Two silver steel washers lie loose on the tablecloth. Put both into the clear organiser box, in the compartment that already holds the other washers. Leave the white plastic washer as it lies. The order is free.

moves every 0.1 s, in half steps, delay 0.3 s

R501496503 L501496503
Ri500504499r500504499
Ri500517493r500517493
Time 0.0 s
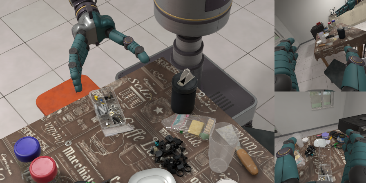C547 R475759517535516408406510467202t500381732i537616735m500616735r463616735e424637587 L677762561422512439448542575202t500620732i537383734m500383734r463383734e718659672

Ri500527487r500527487
Ri500531483r500531483
Ri500522486r500522486
Ri500520485r500520485
Ri500513489r500513489
hold
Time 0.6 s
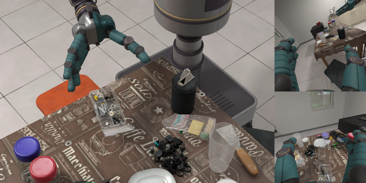C547 R475759517535516408406510467202t500381732i537648719m500616735r463648719e424637587 L677761561422512439448542575202t500620732i537383734m500383734r463383734e718659672

Rt500501500
R511498500t500506500m500494500
R527502495504498501500t500511500m500489500
R554508488509494504500t500511500m500489500
R577510484516490504500t500509499m500489499
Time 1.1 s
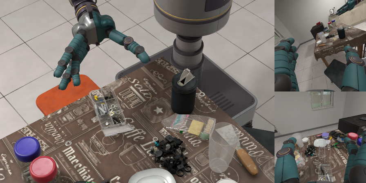C547 R475759517535516408406510467202t500381732i537664707m500616735r463664707e424637587 L677761561422512439448542575202t500620732i537383734m500383734r463383734e718659672

R594512482521486506500t500507499m500489499
R604512484528482506500t500506500m500489500
R604510486531478508500t500507500m500488500 L500498504
R596508489535474509500t500507500m500487500
R583508495534472513500t500508500m500488500e578410480
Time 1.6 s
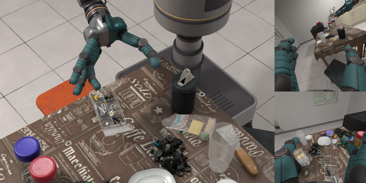C547 R493763514541527413409511461171t500397732i537664707m500596734r463664707e433631578 L677761561422512439448542575202t500620732i537383734m500383734r463383734e718659672

R572506497529470515500t500508500m500488500
R564504501523468517500t500509499m500487500
R561502502520466520500t500509499m500488500 L499496502
R560502506517464522500t500510500m500488500
R558502509516462519500t500510500m500488500
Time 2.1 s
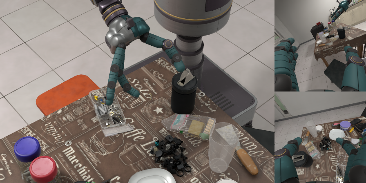C547 R516767512554551433418515445142t500407732i537664707m500577734r463664707e450612572 L677762561422512439448542575202t500620732i537383734m500383734r463383734e718659672

R555502512513462518500t500510500m500488500
R553502514511462517500t500511500m500488500
R553502518509462516500t500511500m500488499
R552502520508462514500t500510500m500488492
R552502526506462513500t500511500m500489485
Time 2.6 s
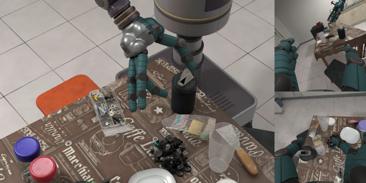C547 R531770515562567459437512424108t500422732i537664707m500558734r463664707e463603570 L677762561422512439448542575202t500620732i537383734m500383734r463383734e718659672

R548502531504460512500t500512500m500489479
R548500537502460511500t500512500m500489485
R544500542500460511500t500512500m500489492
R544500549497460507500t500512494m500490498
R541502556493460506500t500512487m500494499
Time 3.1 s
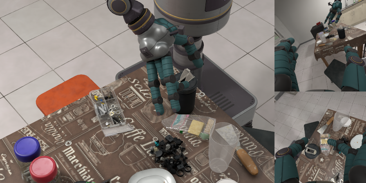C547 R544772521563576484464510407071t500438732i537664707m500538715r463664707e473599565 L677762561422512439448542575202t500620732i537383734m500383734r463383734e718659672

R539510560490460505500t500511483m500496500
R537518561488462504500t500511482
R534528558485464507500t500510488
R531536554483466511500t500508494
R527542549484468515500t500506499
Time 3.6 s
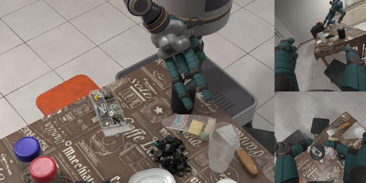C547 R554774535561579500498502400040t500458717i537664707m500526711r463664707e478600562 L677762561422512439448542575202t500620732i537383734m500383734r463383734e718659672

R520546542484470520500t500505501
R516550536484472526500t500504501
R513552533485474529500t500503500i500499501m500498499r500499501
R511554528485476529500t500503499i500495505m500495498r500495505
R510556525486476531500t500500499i500500501m500499499r500500501
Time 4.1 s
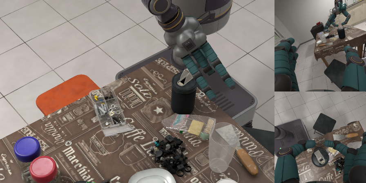C547 R560785546550586505528489405028t500469708i537664707m500526711r463664707e478607555 L677762561422512439448542575202t500620732i537383734m500383734r463383734e718659672

R507558522485478533500t500501500i500501499m500502501r500501499
R507560520487478534500
R504568519488480536500i500503497r500503497
R502576518490482539500e629576429
R501582515490488537500e630592434
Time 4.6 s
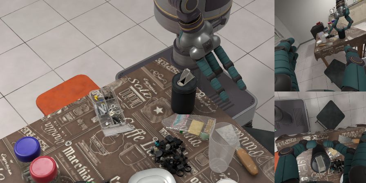C547 R562801552526597501551487415025t500471708i537662709m500524710r463662709e489620541 L677762561422512439448542575202t500620732i537383734m500383734r463383734e718659672

R495588513494496534500e620602443
R494578511495500524500e591594457
R493562508497500514500e557574473
R494534504498500506500e525546486
hold
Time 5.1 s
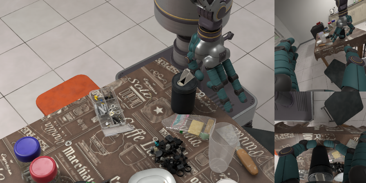C547 R561822555497600496561498421025t500472708i537662709m500525711r463661709e516642527 L678762561422512439448542575202t500620732i537383734m500383734r463383734e718659672

R497500503
hold
hold
hold
hold
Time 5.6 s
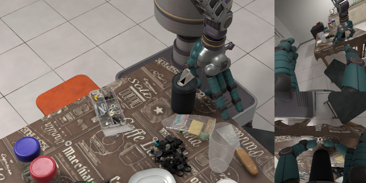C547 R561828556493600495561500421025t500472708i537662709m500525711r463662709e519648525 L678761562422512439448542575202t500620732i537383734m500383734r463383734e718659672

R497496501
hold
R497496501
hold
hold
hold
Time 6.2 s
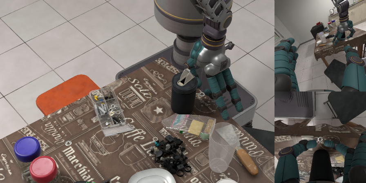C547 R560828556493600495561500421025t500472708i537662709m500525711r463662709e519648525 L678762561422512439448542575202t500620732i537383734m500383734r463383734e718659672

R497502501
R499508502
R500510500
R500508500
R500508500
R500508500
R498508499
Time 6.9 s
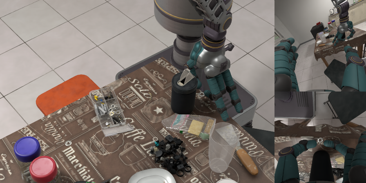C547 R561830555493600495561500421025t500472708i537662709m500525711r463662709e519650525 L678762561422512439448542575202t500620732i537383734m500383734r463383734e718659672

R500506500
R499506502
R499506502
R497506501
R497506501
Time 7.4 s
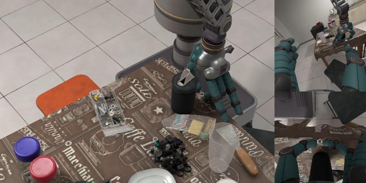C547 R561833555493600495561500421025t500472708i537662709m500525711r463662709e520652524 L678762561422512439448542575202t500620732i537383734m500383734r463383734e718659672

R497496501
Rm500500501
hold
hold
R499498502
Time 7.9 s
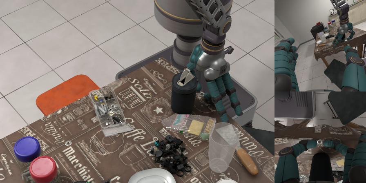C547 R561833555493600495561500421025t500472708i537662709m500526711r463662709e520652524 L678762561422512439448542575202t500620732i537383734m500383734r463383734e718659672

hold
Rt500505500i500503497m500495500r500503497
hold
Rm500495500
Rt500504500m500495500
Rt500499500m500499500
Rt500500499i500501499m500497498r500501499
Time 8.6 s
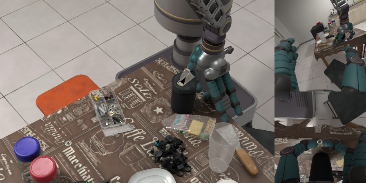C547 R561833555493600495561500421016t500476708i537660710m500521710r463660710e520653524 L678762561422512439448542575202t500620732i537383734m500383734r463383734e718659672

Ri500496503r500496503
Rt500502498i500494505m500496498r500494505
Rt500503499i500495504r500495504
Ri500498501r500497503
Ri500499500r500497502
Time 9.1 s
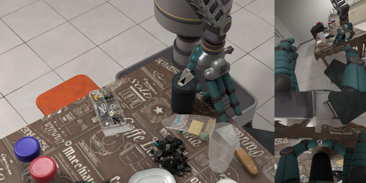C547 R561833555493600494561500421016t500475708i537653716m500520710r463655715e520653524 L678762561422512439448542575202t500620732i537383734m500383734r463383734e718659672

Ri500501499
R499494502r500495503
R499486502r500493505
R499480502501500503500r500492505
R499474502r500492505
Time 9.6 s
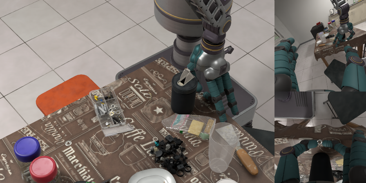C547 R561833555494600494561499421016t500476708i537644723m500520710r463652717e519653524 L678762561422512439448542575202t500620732i537383734m500383734r463383734e718659672

R502454501502504501500
R502428501500510500500r500495503e499428521
R503402497499518502500e499404532
R502390494499526504500e501392541
R502386488498532506500e502388550
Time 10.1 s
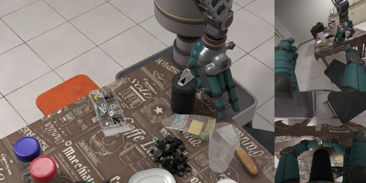C547 R561824555493600495559500419016t500476708i537645722m500520710r463641724e520642527 L678762561421512439448542575202t500620732i537383734m500383734r463383734e718659672

R499388485498536510500e505394553
R496394481496538509500e501404554
R489400479496538509500e493416553
R474412477496538509500e481430550
R461420472495538509500e473440550
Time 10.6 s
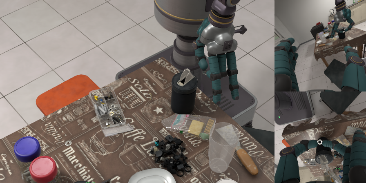C547 R561796552487599494534499406016t500476708i537645722m500520710r463639725e519614540 L678762561421512439448542575202t500620732i537383734m500383734r463383734e718659672

R447436471493538508500
R432448470493540506500
R423468473494540504500
R416482473492538503500
R412498477493538502500
